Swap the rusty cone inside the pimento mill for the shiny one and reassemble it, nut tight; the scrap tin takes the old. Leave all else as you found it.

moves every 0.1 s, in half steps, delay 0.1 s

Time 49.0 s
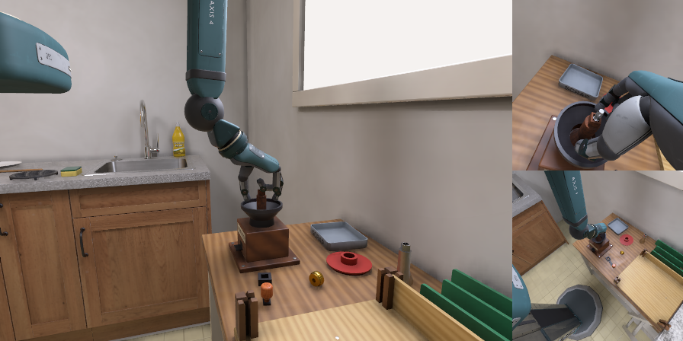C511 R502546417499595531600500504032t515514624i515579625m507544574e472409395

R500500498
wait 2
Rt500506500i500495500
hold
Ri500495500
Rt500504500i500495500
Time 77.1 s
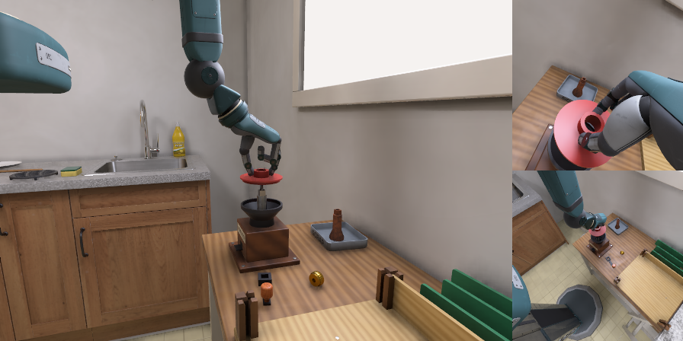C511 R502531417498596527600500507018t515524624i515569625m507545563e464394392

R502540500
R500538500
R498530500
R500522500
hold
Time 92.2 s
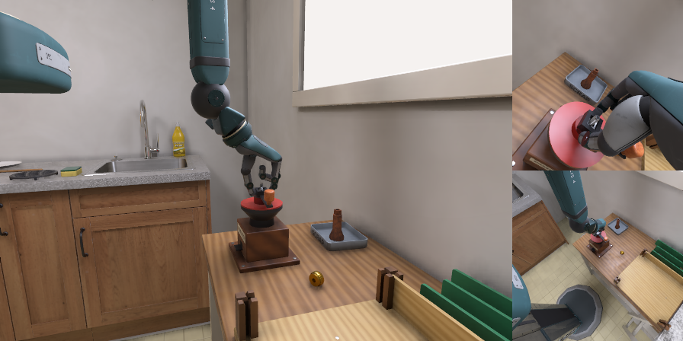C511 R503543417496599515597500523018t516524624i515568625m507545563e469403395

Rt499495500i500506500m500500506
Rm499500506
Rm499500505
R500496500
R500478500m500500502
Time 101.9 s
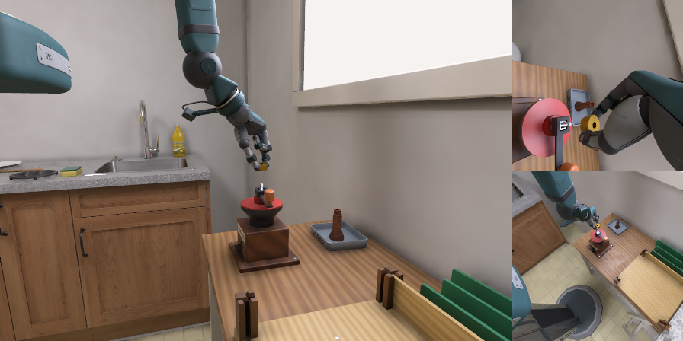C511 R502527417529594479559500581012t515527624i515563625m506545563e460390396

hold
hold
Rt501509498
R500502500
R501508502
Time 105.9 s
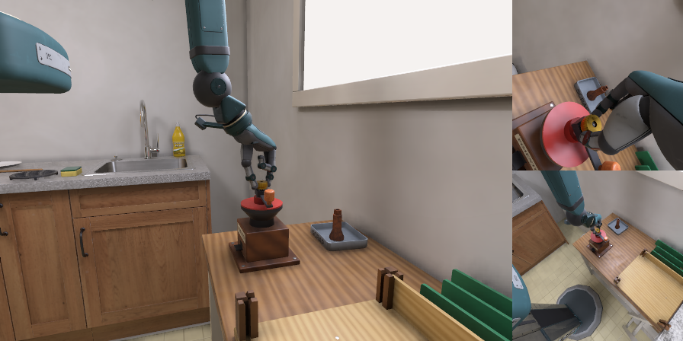C511 R502538418505600492583500556013t515527624i515564625m506545563e465398397

R501500496511520507500
R500500498509514506500
R500500498505508503500
hold
hold
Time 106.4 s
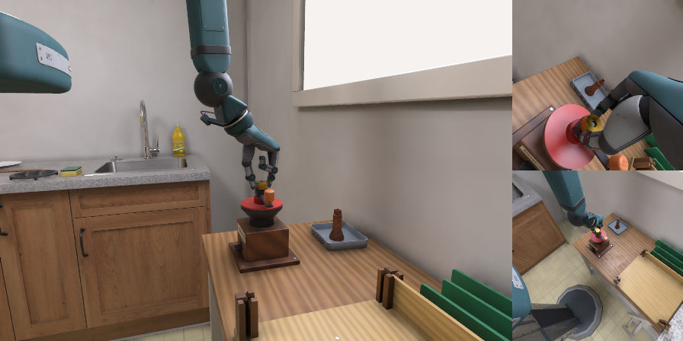C511 R503538418500600500590500544013t515527624i515564625m506545563e466398395

R500500500t501507499i501494499
Rt500502500i500498500
Rt500499500i500501500
Rt500497500i500503500
Rt500495500i500505500
Rt501486500i500516500m500499505
Rt501489500i500513500m500499506
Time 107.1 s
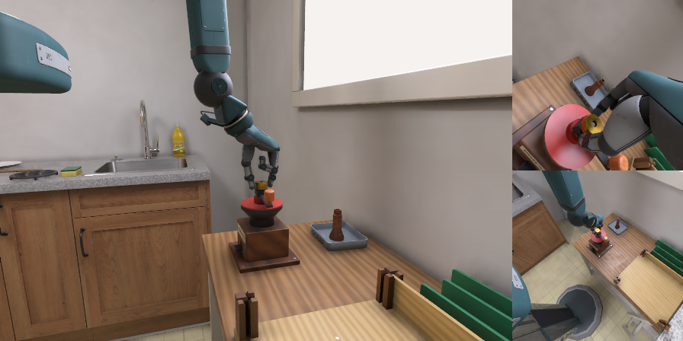C511 R503538418500600500590500544020t514522625i515569626m506545563e466398395

Rt500493500m500500506
Rm500500506
Rm500499505
R498500500
R491498496m500500502
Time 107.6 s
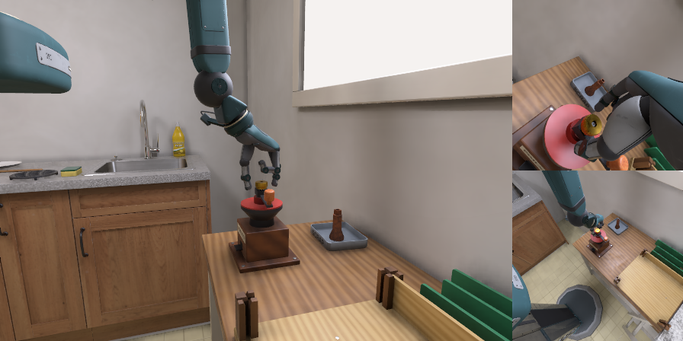C511 R503538418500600500590500544034t515513625i515580626m506544572e466398395

R481496492
R476498490
R472500487
R482500481500502500500
R488500473500504500500
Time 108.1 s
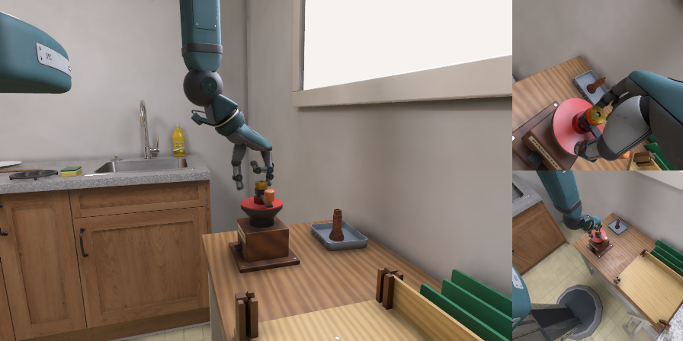C511 R498538415500600500590500544037t515513625i515586626m506544574e465397395

R487500468500506500500i499492500
R483500469500506502500i499489500
R477500476i500485500
R473500485i502486499
R474500496500498500500i502490499
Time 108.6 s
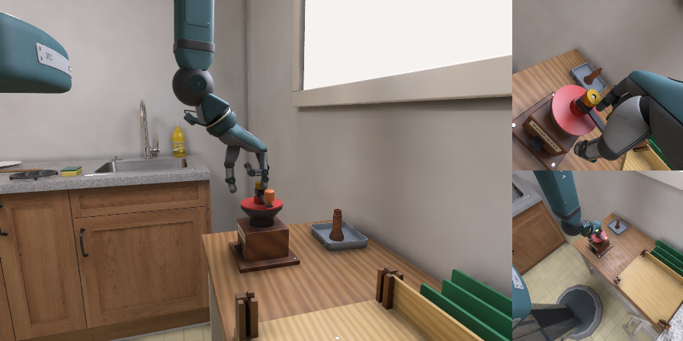C511 R494538409500600500591500540034t515513625i514579625m506544574e466397393

R479502503500496500500i501500500
R485502511500494500500i500505501
R488500518500494500500i500506501
R494500523500494500500
R499500529500494500500
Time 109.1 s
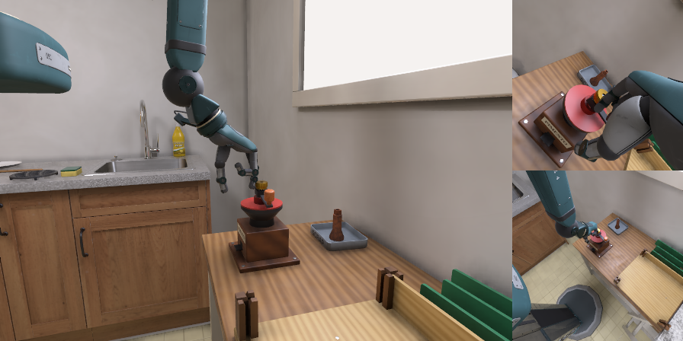C511 R489538411500600500590500544033t515513625i515579626m506544574e465397395

R508500529500494500500
R514500526500496500500
R520500521
R523500516i499503500
R523500506i499503500
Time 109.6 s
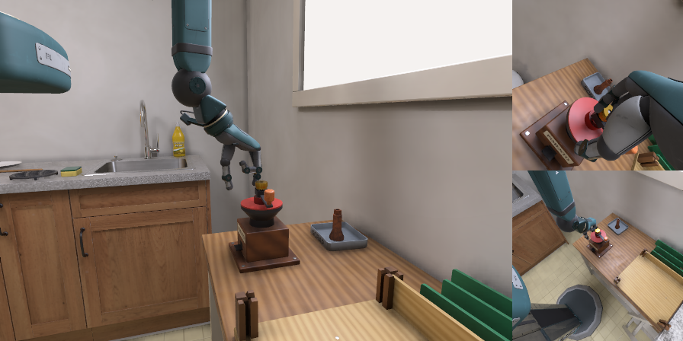C511 R492538418500600500588500547033t515513625i516579626m506544574e464397398

R521500497500504500500
R518500486500506500500i499503500
R513500478500506500500i499503499
R507500471500506500500
R500500465500508500500i498497499
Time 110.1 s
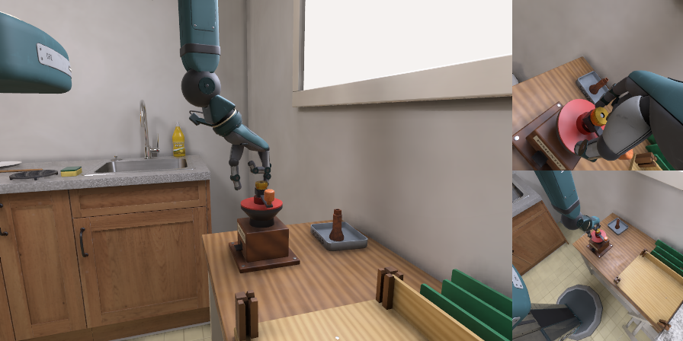C511 R497538416500600500589500545036t515513625i516586625m506544574e465397396

R492500465i498493500
R483500467500506500500i499490500
R475500474i501487500
R472500481i502487500
R475502494i502490500
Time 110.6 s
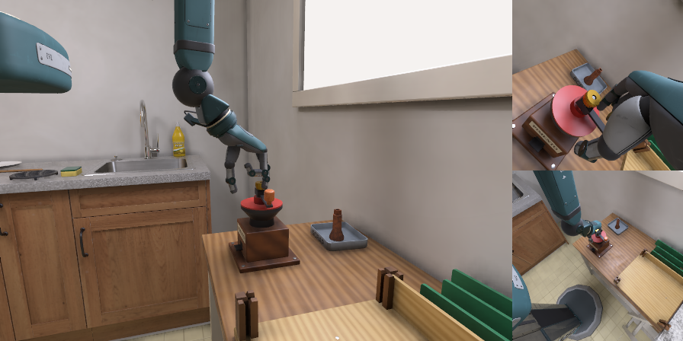C511 R494538409500600500591500540035t515513625i513582625m506544574e467397393

R477502503500496502500i501497501
R483500510500494502500i501503501
R488500518500494500500
R494500523500494500500i500503500
R499500529500492500500i500502500
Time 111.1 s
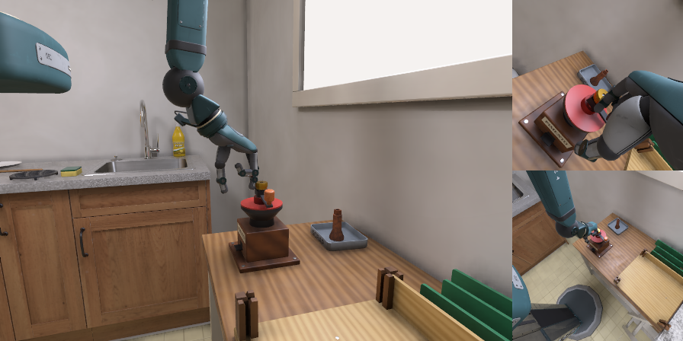C511 R489538411500600500590500544033t515513625i515579626m506544574e466397395

R508500529500494500500
R514500526500496500500
R520500521
R523500516i499503500
R523500506500502500500i499503500
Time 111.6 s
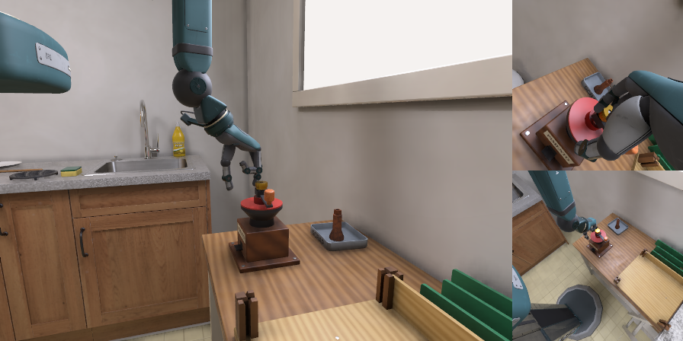C511 R492538418500600500588500548033t515513625i516579626m506544574e464397398

R521500497500504500500
R518500486500504500500i499503500
R513500478500506500500
R507500471500508500500
R500500465500508500500i499497500
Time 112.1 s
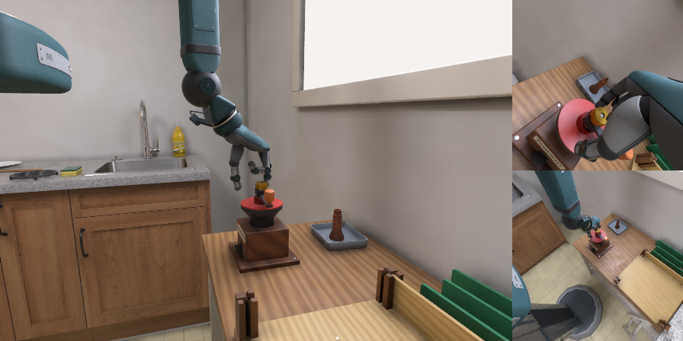C511 R497538416500600500589500545036t515513625i516586626m506544574e465398396

R490500465500506500500i499494500
R481502467500506500500i499490500
R475502474i500487500
R473500483i501486499
R475500494500498500500i502489499
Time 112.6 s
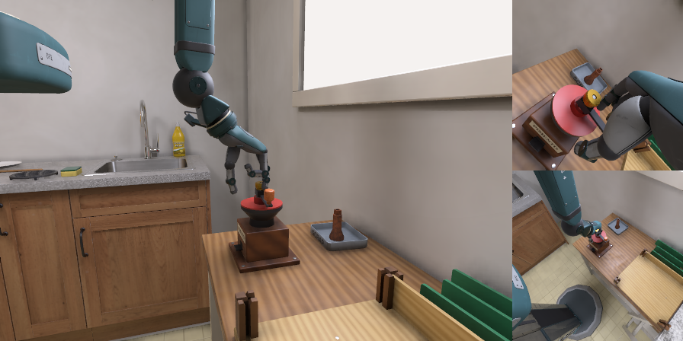C511 R494538409500600500592500540035t515513625i513582625m506544574e467398393

R477500503500496500500i502497500
R481502510500494500500i501503501
R488500518500494500500i500505501
R494500523500494502500
R499500529500494502500
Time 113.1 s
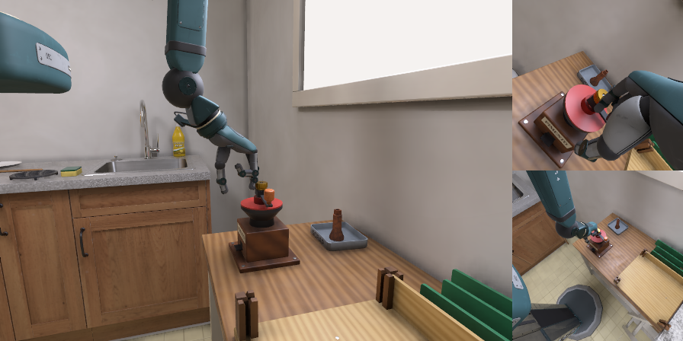C511 R490538411500600500590500543033t515513625i515578625m506544574e466398395

R508500529500494500500
R516500526500494500500
R520500521i500503500
R523500516
R523500506500502500500i500505500
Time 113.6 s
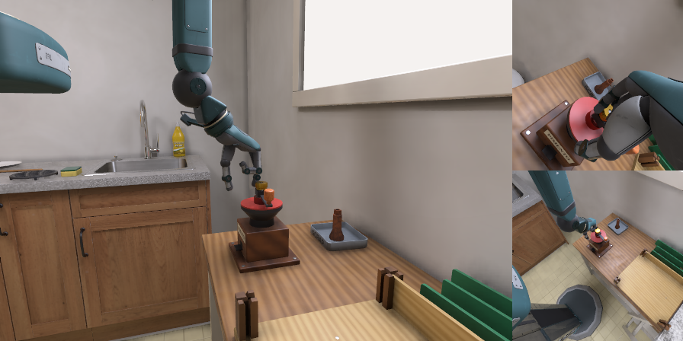C511 R492538418500600500588500548032t515513625i515578625m506544574e464398398

R523500497500504500500i500504500
R518500486500506500500i500503500
R513500480500506498500i499502500
R508500483
R503500488500502500500i498497500
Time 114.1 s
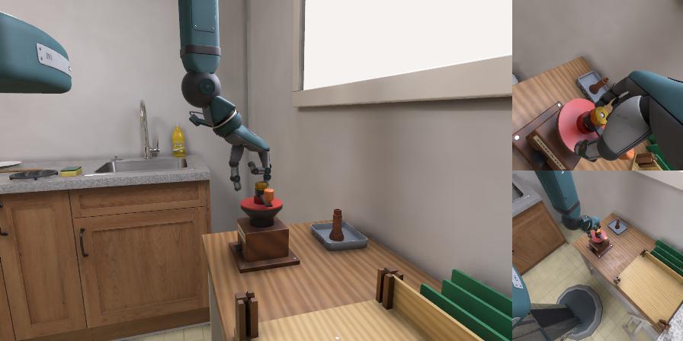C511 R497538417500600500589500545036t515513625i517585626m506544574e465398396

R499500494
Ri498494500
Ri498493500
Ri499492499
Ri499491499
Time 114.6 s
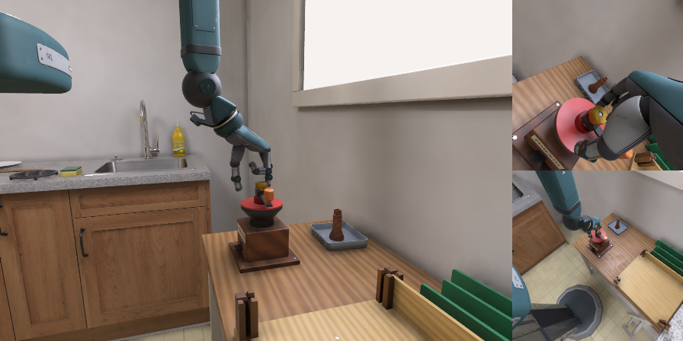C511 R497538416500600500589500545037t515513625i515585626m506544574e466398396

Ri500490499
R498500491
R496500481500504500500i500490500
R492500471500506500500i500489500
R485500466500506502500i500487499
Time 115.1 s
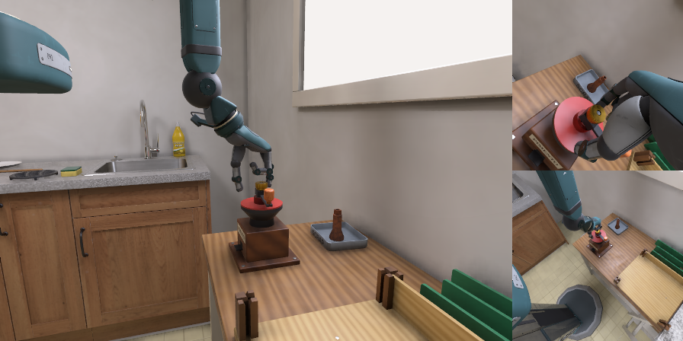C511 R498538415501600500590499544037t515513625i514586625m506544574e466398395

R479500466500506502500i501485499
R473500473i502483499
R471500485
R474500496500498500500i501497500
R479500503500496500500i500507501
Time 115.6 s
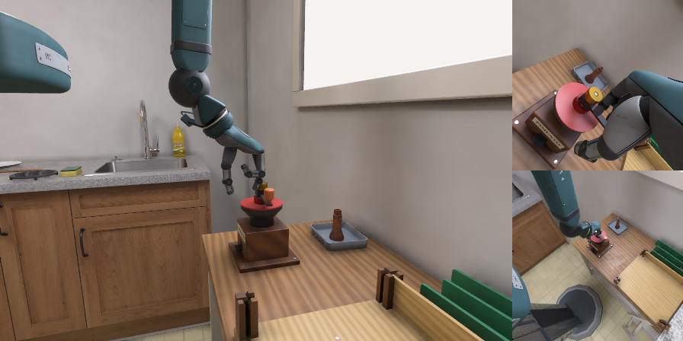C511 R493538409500600500591500541029t515513625i515571624m506544574e467398393

R483500510500494500500i500509501
R488500518500494500500
R494500525500494500500
R501500529500494500500
R508500529500494500500i500501500
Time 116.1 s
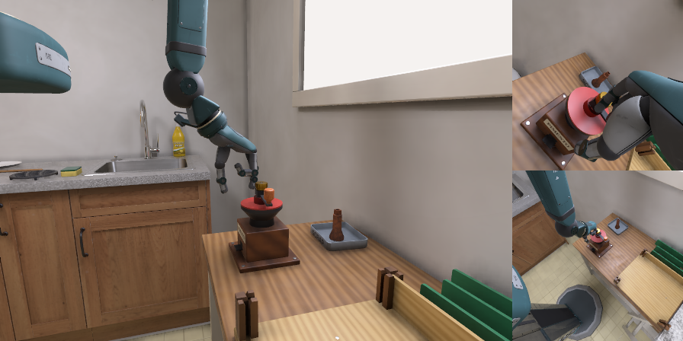C511 R489538412500600500589500545033t515513625i515579625m506544574e465398396

R514500526500496500500i500502500
R518502521i500503500
R523500516i500505500
R523500506
R522500495500504500500i500501500
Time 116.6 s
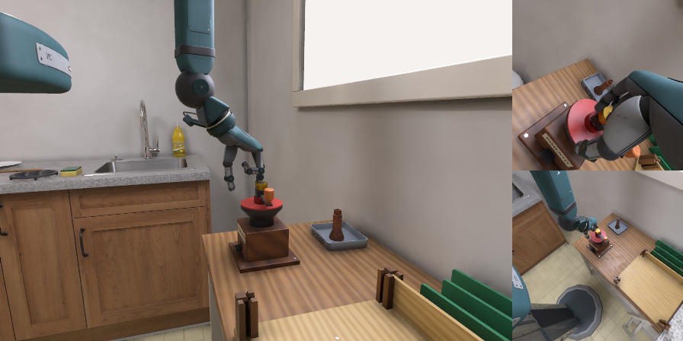C511 R494538418500600500588500548034t515513625i515581625m506544574e464398398

R516500485500506500500
R513500480500506500500i499499500
R506500473500506500500i498497500
R500500467500508500500
R490502465i498492500
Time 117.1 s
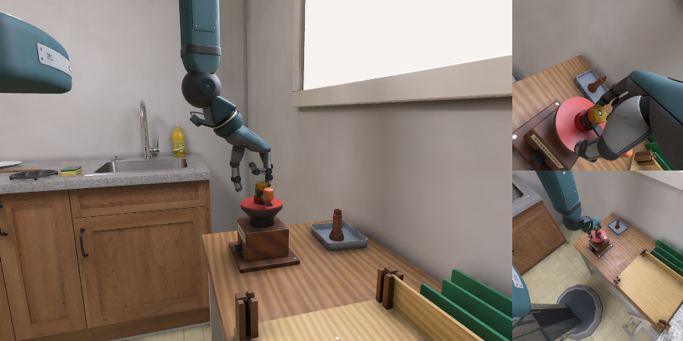C511 R497538415500600500590500544038t515513625i516587625m506544574e466398396

R481502467500506502500i499489500
R475500474i501487500
R473500483i502486500
R473500494500498500500i503490500
R477500503500496500500i501498500
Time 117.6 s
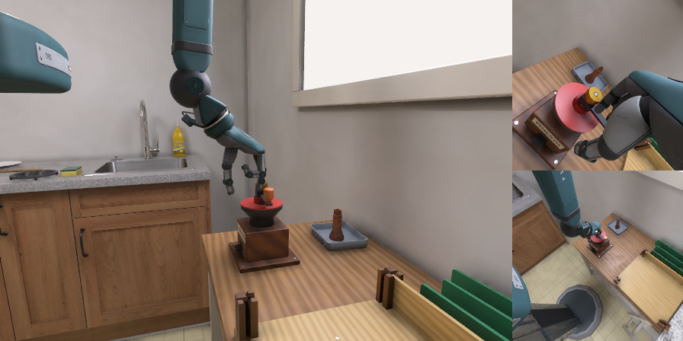C511 R493538409500600500592500540032t515513625i514576625m506544574e467398393

R483502510500494500500i500504500
R488502518500494500500i500506500
R494500523500494500500
R499500529500492500500
R508500529
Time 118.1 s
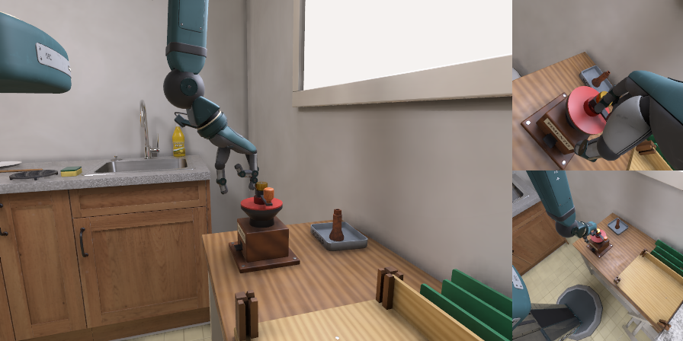C511 R489539412500600500590500544033t515513625i515579625m506544574e466398396

R516500526500496500500
R520500521i500503500
R523500516
R523500506i499505501
R523500497500504500500i499504500
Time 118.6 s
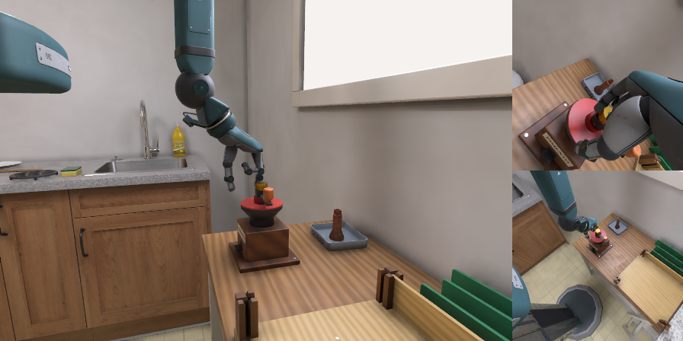C511 R494539418500600500588500548034t515513625i516580625m506544574e464398398

R517500488500506500500
R512500482500506500500i499501500
R508500483i499499500
hold
Ri499495500
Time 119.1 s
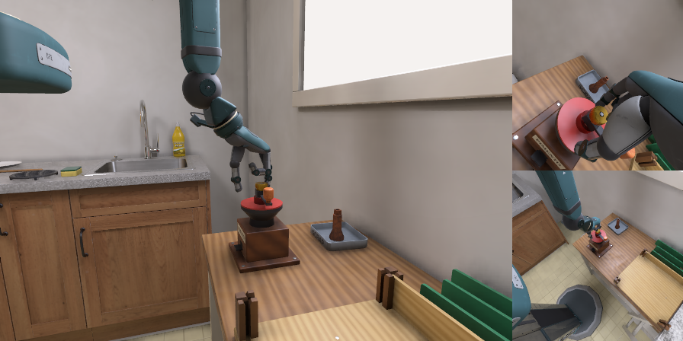C511 R497539416500600500589500545036t515513625i516585626m506544574e466398396

Ri499494500
Ri498493500
Ri499492500
Ri499491499
hold
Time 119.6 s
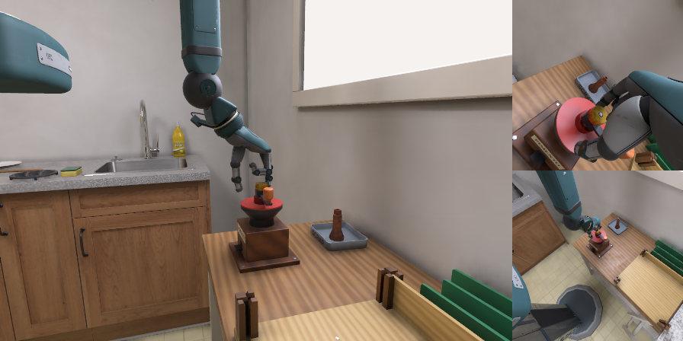C511 R497539416500600500589500545036t515513625i515585626m506544574e466398396

Ri499490499
R496500491i500490499
R494498482500504500500i500490499
R492498471500506500500i500489499
R487498466500506500500i500487499
R479500466500506500500i501485500
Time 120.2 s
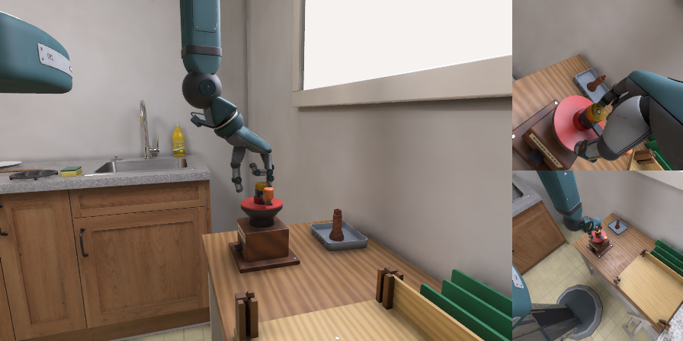C511 R498539414500600500590500543037t515513625i514586625m506544574e466398395

R472500473i502484500
R471500485i503486499
R474500496
R479500503500496502500i500506501
R483500510500494502500i500510501
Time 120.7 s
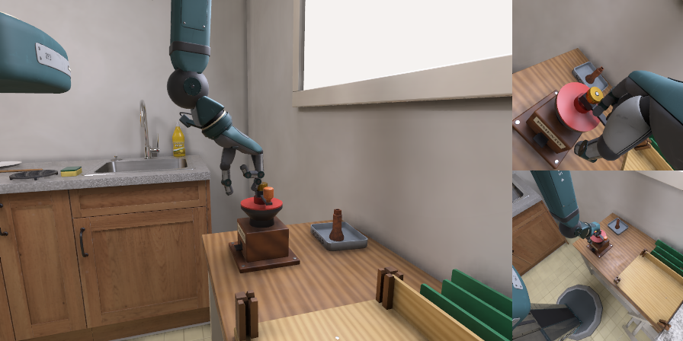C511 R493539409500600500591499541029t515513625i515570624m506544574e467398393

R488500518500494500500
R494500525500494500500i500504500
R499500529500492500500
R508500529500494500500
R514502526500496500500i500502500
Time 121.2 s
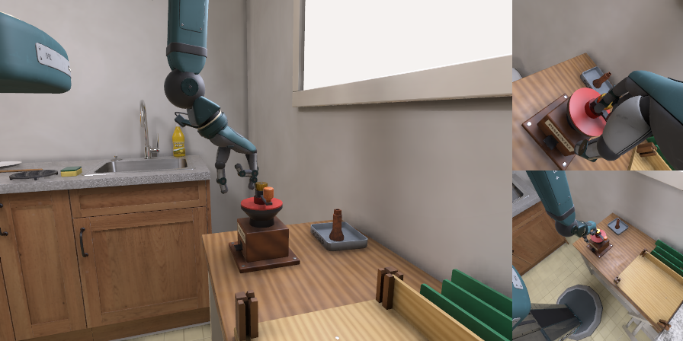C511 R489539414500600500589500546033t515513625i515578625m506544574e465398397

R520500521i500503500
R523500514
R521500505500502500500i499503500
R521500497500504500500i499501500
R517500488500504500500
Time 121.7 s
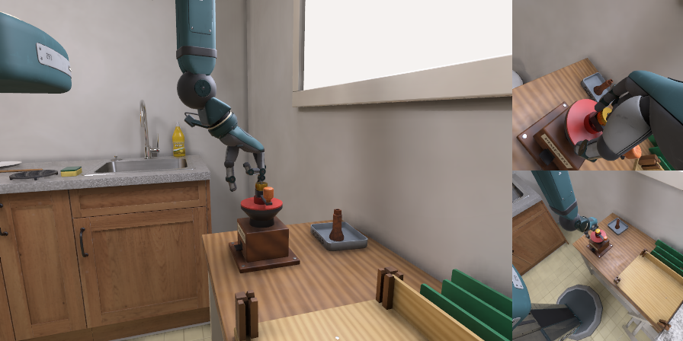C511 R494539418500600500588500547034t515513625i516580625m506544574e465398398

R515500481500506500500
R508500481i499499500
Ri499497500
Ri499495500
Ri499494500
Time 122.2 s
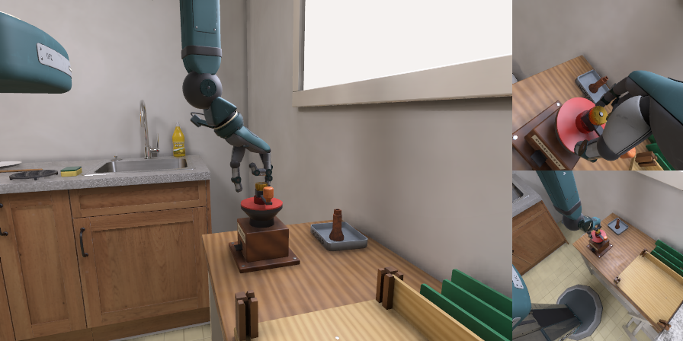C511 R497539416500600500589500545036t515513625i515585625m506544574e466398396

Ri499493500
R498500483500504500500i499492500
R494500472500506500500i499491500
R487500466500506500500i499489500
R481500467500506502500i500487500
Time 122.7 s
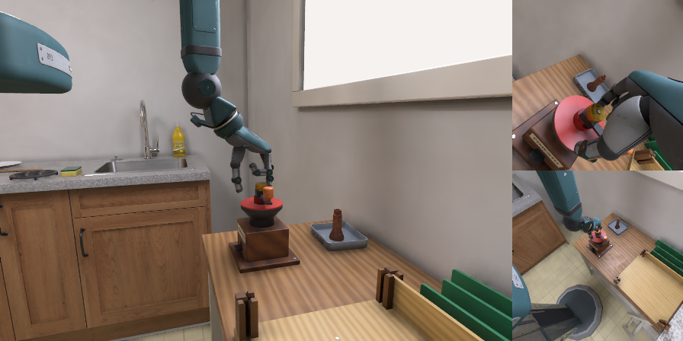C511 R498539414500600500590499543037t515513625i515587626m506544574e466398395

R474500471i501485499
R470500480i502484499
R473502494500498500500i502490499
R479502503500496500500i501502500
R483502510500494500500i500507501
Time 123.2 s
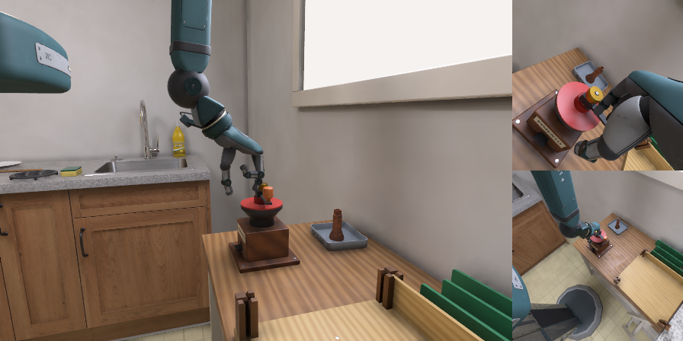C511 R492539409500600500591500541030t515513625i515572625m506544574e467398393

R488500518500494500500i500507501
R492500525500494500500
R499498529500494500500
R510500529500494500500
R516500526500496500500i500502500
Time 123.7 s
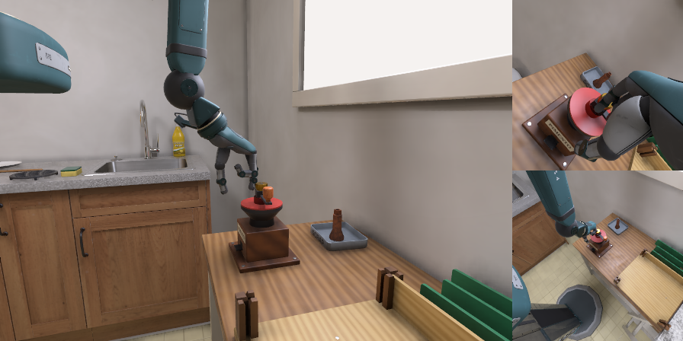C511 R489539414500600500589500546033t515513625i515578626m506544574e465398397

R520500521i500503500
R523498514i500504500
R523500506i500505500
R521500497500502500500
R515500487500504500500
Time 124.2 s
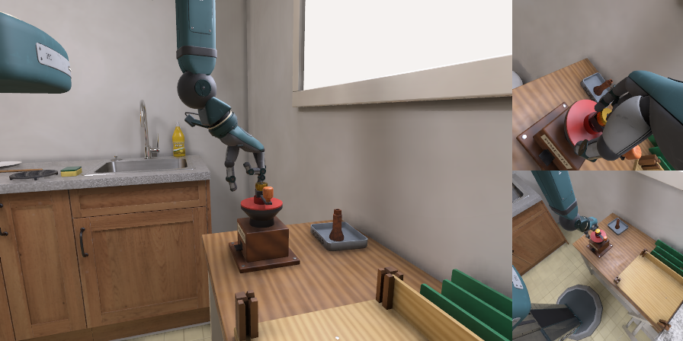C511 R494539418500600500588500547034t515513625i515581626m506544574e465398398

R513500480500506500500i499501500
hold
R502500490i498497500
Ri498495499
Ri498494499
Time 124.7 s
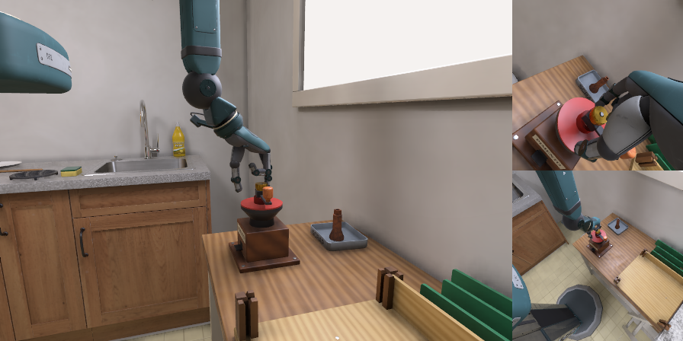C511 R497539416500600500589500545036t515513625i516585626m506544574e466398396

Ri498493499
Rt500504500i498498500
R503500495499496498500i499500500
R509500498495490495500
R512500501492484492500t500504500
R513500505488478489500t500500499i500498500
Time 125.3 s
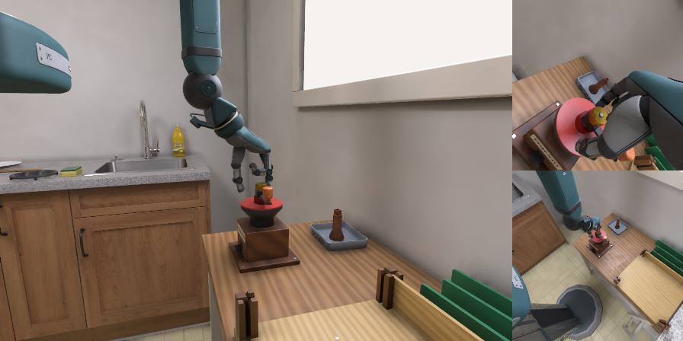C511 R498539416502600498588499548033t515516625i515585625m506544574e466399396

R513500507485474486500t501505499i501492500m500500499
R510500509485472486500t500502500i500495500m499500500
R507500506485474484500i500495500
R505500505485474484500i500495500m500500501
R501500504485474486500t500499500i500498500
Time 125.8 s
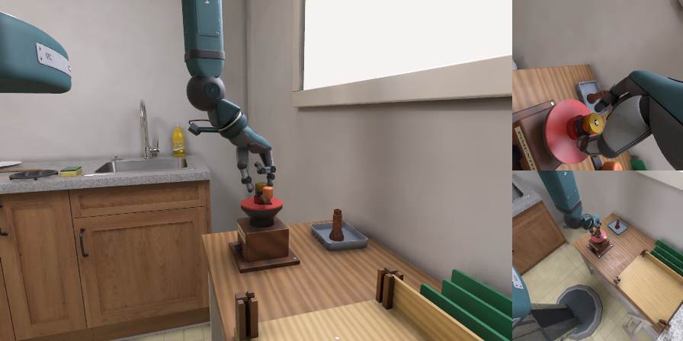C511 R501539418516598487574497567026t515520624i515579625m506544574e466400398

R499500504485474486500t500507499i500493500m500500499
R498502501485474486500t500499500i500498500m501500500
R498502501485476486500t500506499i500493499m500500499
R498502501489480487500t500497500i500501500m500500501
R498500501492486490500
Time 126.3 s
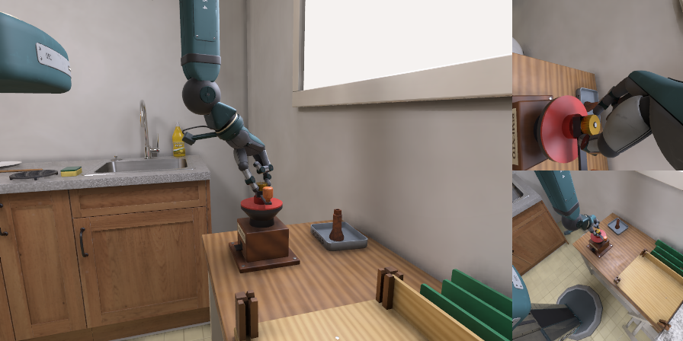C511 R502539418532592479556499583021t515522624i515572625m507544574e466401400

hold
R500500500498498500500
hold
R500500500
Rt500504500i500496500
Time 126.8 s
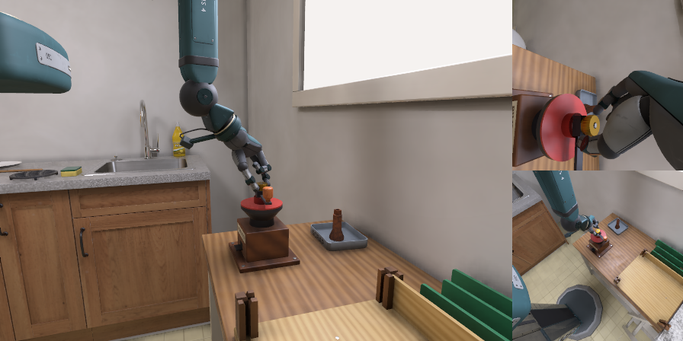C511 R502539418537590478551500586023t515520624i515574625m506544575e466402400

hold
Ri500496500
Rt500503500i500496500
Rt500503500i500496500
Ri500496500
Rt500498500i500496500
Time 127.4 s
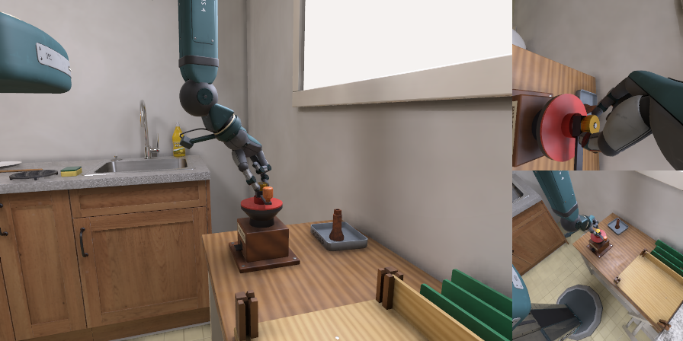C511 R502539418537590478551500586015t515525624i516567625m506544575e466402400

Rt500498500i500496500
Ri500496500
Rt500507499i500494498m500500499
Rt502522494i503480492m500500497
Rt504534487i506469485
Rt504536485i506467483m500500497
R500498498503506505500i507466483m500500497
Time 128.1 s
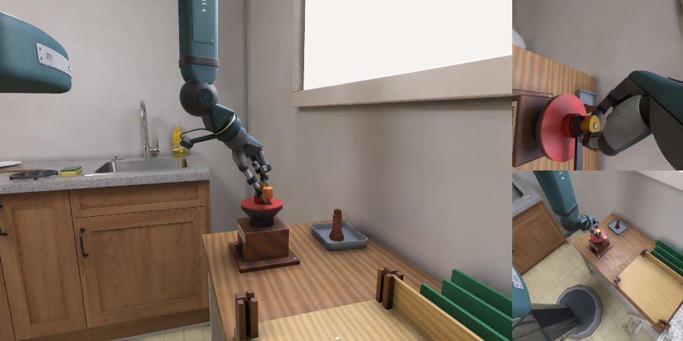C511 R502539418537590478551500586011t515527624i515562625m506544572e466402400

R502498499506512510500m500500497
R502498499509518514500m500500497
R505498497512524517500t505536485m500500497
R505498497514528518500
R505498495514528518500t507537484m500500497
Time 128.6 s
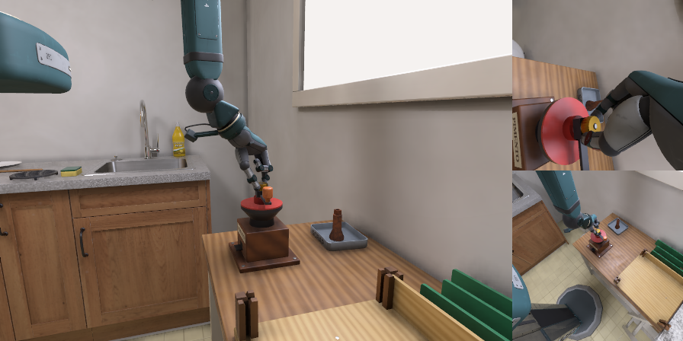C511 R502539419524595481563500578011t512527624i516562625m506544567e465400399

R505498495515530516500
R506498493517530516500t510537484i506468483m500500497
R506498493517530514500
R504498493517532514500
R504498493518532512500t514537484i505469484m500501499
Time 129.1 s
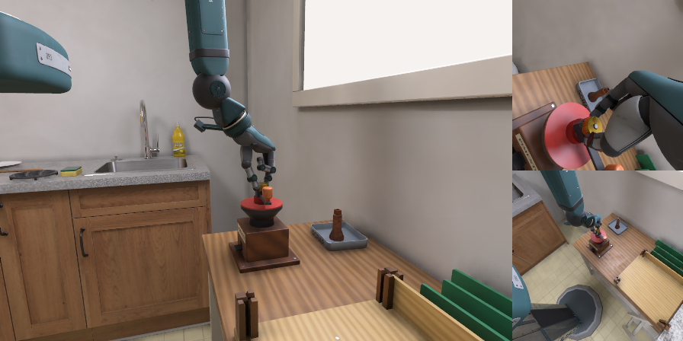C511 R502539419507599492582499558010t508527623i517561624m507544564e466399397

R504498491518530510500
R502498490518530510500
R502500490519532508500t517537484
R502500490521532507500
R500500492521532507500
